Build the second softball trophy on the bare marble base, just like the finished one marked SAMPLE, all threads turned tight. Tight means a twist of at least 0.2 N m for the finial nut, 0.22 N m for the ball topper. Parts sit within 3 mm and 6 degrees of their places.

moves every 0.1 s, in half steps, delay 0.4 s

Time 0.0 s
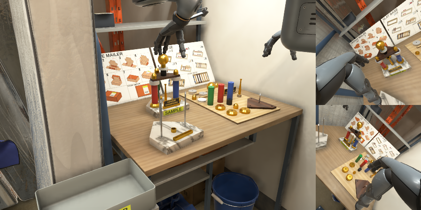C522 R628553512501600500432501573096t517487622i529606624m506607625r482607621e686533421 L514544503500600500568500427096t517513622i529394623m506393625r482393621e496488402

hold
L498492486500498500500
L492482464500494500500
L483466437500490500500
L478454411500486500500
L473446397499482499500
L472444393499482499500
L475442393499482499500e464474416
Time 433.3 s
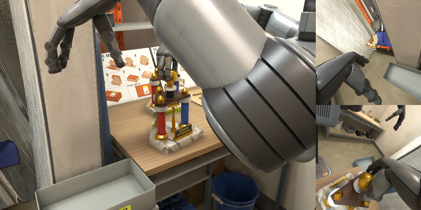C522 R509559475498600500454499411060t517509624i527585625m506585625r487541566e606514506 L466524370500600500600500501096t517513622i529394623m506393625r482393621e523520300

R500500500503434497500
R501500501503460497500
hold
hold
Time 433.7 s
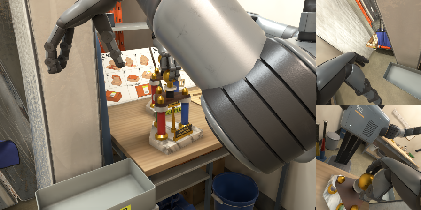C522 R509559474498600499536499407060t517509624i527585625m506585625r487541566e586520499 L466524370500600500600500501096t517513622i529394623m506393625r482393621e523520300

hold
hold
Rt500503500i500495500m500495500
Rt500504500
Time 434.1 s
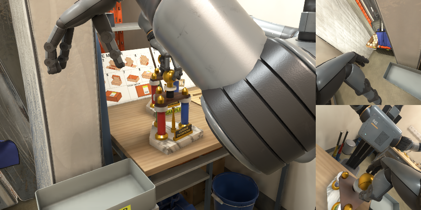C522 R509559474499600499558500418060t517509624i527585625m506585625r487541566e578521494 L466524370500600500600500501096t517513622i529394623m506393625r482393621e523520300

Ri500495500m500495500
Rt500504500i500495500m500495500
Ri500495500m500500499
Rt500504500i500501500m500501500
Rt500502500i500499500m500498500
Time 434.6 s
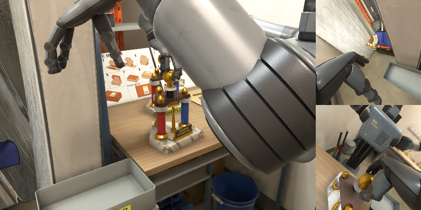C522 R509559474500600500558500418054t517511624i527581625m506582625r487541566e578520494 L466524370500600500600500501096t517513622i529394623m506393625r482393621e523520300

Rt500505499i500497499m500495499r500500498
R500500500500508500500t500506499i500494499m500494499r500500497
R500500500500528500500t500507499m500494499
R500500500499554501500r500500497e543492529
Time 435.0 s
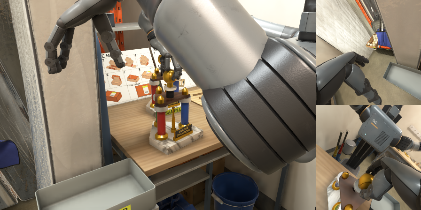C522 R510559474500600500558500418050t517513624i526579625m506581624r487541566e578520494 L466524370500600500600500501096t517513622i529394623m506393625r482393621e523520300

R500500500499580501500r500500497
R500498500500598500500
R500498500499604501500r500500497e597478541
R500500500500604503500
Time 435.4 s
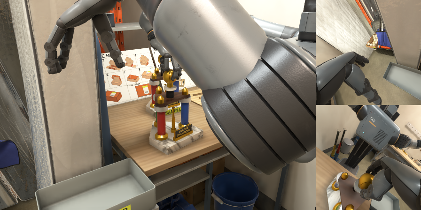C522 R510559474500600500550500413048t517514624i526579624m506580624r487541564e580521495 L466524370500600500600500501096t517513622i529394623m506393625r482393621e523520300

R499500501500604503500e597456517
R499500501499604501500r500501498
R500500503499600501500
R500500503499596501500
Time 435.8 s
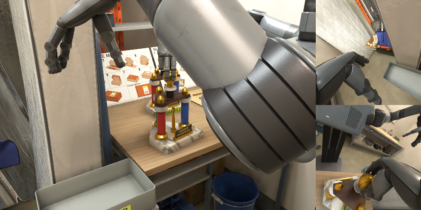C522 R510559474499600500485500401048t517514624i526579624m506579624r487541561e597517504 L466524370500600500600500501096t517513622i529394623m506393625r482393621e523520300

R499500501500590503500r500501499e540424466
R500498503500584503500
R500498503500584500500
R500500503500586500500
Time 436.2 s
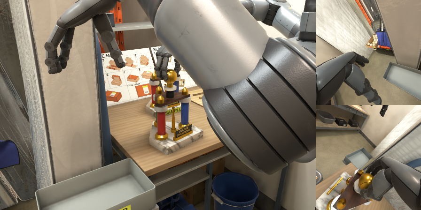C522 R509559474499600501427500431048t517514624i526579624m506579625r487541558e614507505 L466524370500600500600500501096t517513622i529394623m506393625r482393621e523520300

R500500503501584501500e477462472
R501498501500572503500
R500498500500554503500t503508499
R499500499500528500500
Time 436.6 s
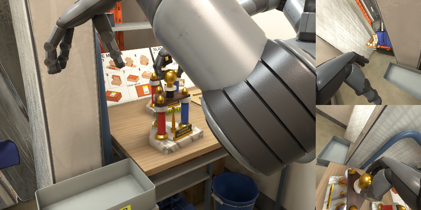C522 R509559474500600501400500498048t516514623i526579624m506579625r486542557e619493499 L466524370500600500600500501096t517513622i529394623m506393625r482393621e523520300

Rt505508500m500497499
R500500500500502500500
R499500499
L500500497
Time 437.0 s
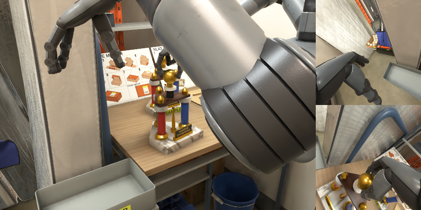C522 R509559474499600501412498548048t514514623i526579624m506578624r486542557e615488494 L466524370500600500600500501096t517513622i529394623m506393625r482393621e523520300

hold
Rt505511499i499494500m500496499
Rt505517498i499491500m500493499
R499500499500506500500t505518497i499491499
R499500499500528500500t505519498i499490499m500492499e481486485 L500500500
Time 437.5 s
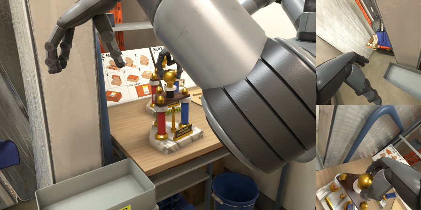C522 R509559474499600501414498551048t515514624i526579624m506578624r486542557e613487493 L466524370500600500600500501096t517513622i529394623m506393625r482393621e523520300

R499500499500548500500t505519497m500492498
R499500499500556500500
R499500499500558500500e455480466
R499500499500558500500
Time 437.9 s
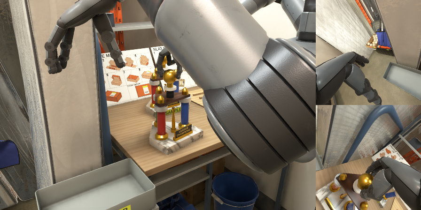C522 R509559474499600501416499554047t516514624i526578625m506577624r486542557e613487493 L466524370500600500600500501096t517513622i529394623m506393625r482393621e523520300

R499500499500558500500 L499500501
R500500500500558500500
R500500500500558500500t508519497
R500500500500558500500e452494463
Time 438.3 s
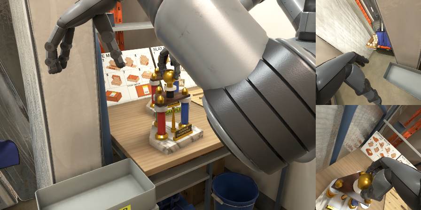C522 R509559474499600501444499583047t515514623i526578625m506577624r486542557e606483488 L466524370500600500600500501096t517513622i529394623m506393625r482393621e524520300

R500500500499560499500
R500502500499560499500
R500502500501552499500
R501502501501530499500
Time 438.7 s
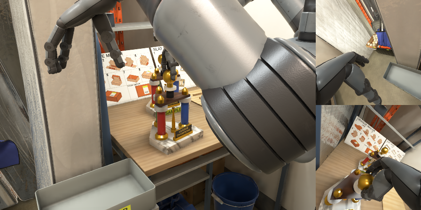C522 R509559474499600500482499598047t514514623i526578625m506578624r486542557e596481481 L466524370500600500600500501096t517513622i529394623m506393625r482393621e523520300

R503502500
Rt508518498m500490498
L503498500
Rt505512499i499494499m500493499
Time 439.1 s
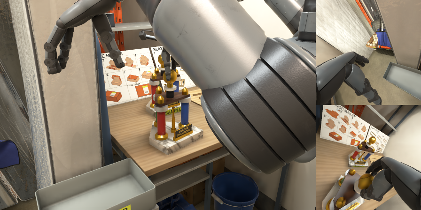C522 R508559474499600500520500598047t516515623i526577625m506579624r486542557e587482475 L466524370500600500600500501096t517513622i529394623m506393625r482393621e523520300

Rt500503500i500499500m500499500
Rt499500500i500501500m500501500
Rt499499500i500501500m500502500
Rt500498500i500502500m500502500
Rt500498500i500502500m500503500
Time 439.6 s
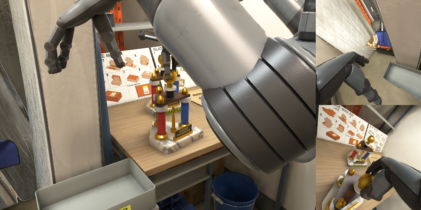C522 R508559474499600500521500598047t517515624i526577625m506578624r486542557e586482474 L466524370500600500600500501096t517513622i529394623m506393625r482393621e523520300

Rt500494500i501507500m500506500r500499502
Rt500489500i501512500m500511500r500499505
Rt501488500i501513500m500512500r500498506
Rr500499506
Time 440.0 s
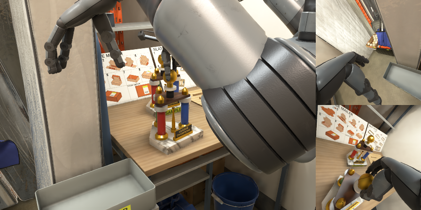C522 R509559474500600500522500598051t516512624i527580625m506580625r486542557e586482474 L466524370500600500600500501096t517513622i529394623m506393625r482393621e523520300

Rr500499505
hold
hold
hold
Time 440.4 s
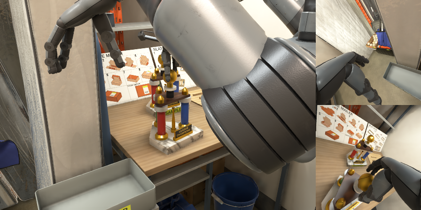C522 R509559474500600500522500598072t516503624i528591625m506591625r487541561e586482474 L466524370500600500600500501096t517513622i529394623m506393625r482393621e523520300

R500494500
R500474500
R503450497
R508432485500494500500e526474487
R517430465500484500500
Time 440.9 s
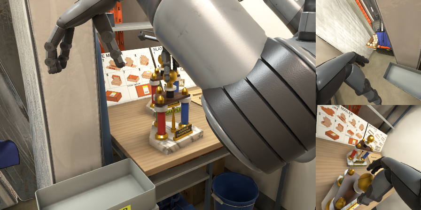C522 R509559474500600500522500598080t517498624i528595625m506595625r487540566e586482474 L466524370500600500600500501096t517513622i529394623m506393625r482393621e523520300

R532446435500472500500
R546466411500462500500
R552474400500456500500e547470489
R551474399500456500500e544474486
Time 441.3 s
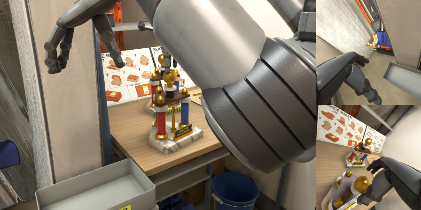C522 R509550472500600500520500598080t517498624i528595625m506595625r487540566e589479473 L466524370500600500600500501096t517513622i529394623m506393625r482393621e523520300

R548476404499458499500e537480487
R543478414499462499500
R532484435499472499500
R520490457499480499500
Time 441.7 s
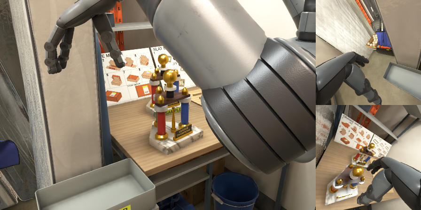C522 R518540455499600501494499600080t517498624i528595625m506595625r487540566e599472471 L466524370500600500600500501096t517513622i529394623m506393625r482393621e523520300

R508496479
hold
hold
hold
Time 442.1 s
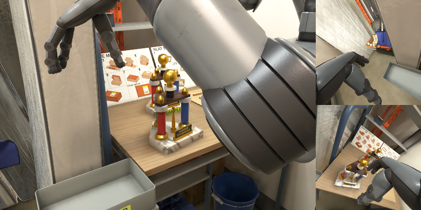C522 R527536436499600501467499594080t517498624i528595625m506595625r487540566e606469469 L466524370500600500600500501096t517513622i529394623m506393625r482393621e523520300

hold
hold
hold
hold
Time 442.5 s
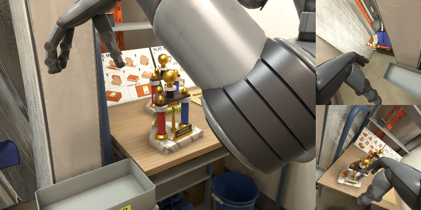C522 R528535434499600500463499593080t517498624i528595625m506595625r487540566e606469468 L466524370500600500600500501096t517513622i529394623m506393625r482393621e523520300

hold
hold
hold
hold
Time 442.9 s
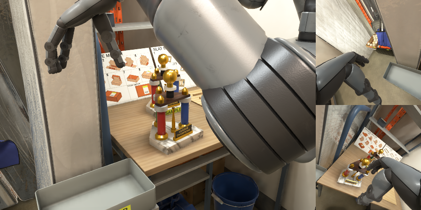C522 R528535434499600500463500593080t517498624i528595625m506595625r487540566e606469468 L466524370500600500600500501096t517513622i529394623m506393625r482393621e523520300

hold
hold
hold
hold
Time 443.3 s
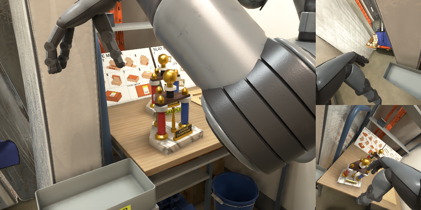C522 R528535434499600500463500593080t517498624i528595625m506595625r487540566e606469468 L466524370500600500600500501096t517513622i529394623m506393625r482393621e523520300

done
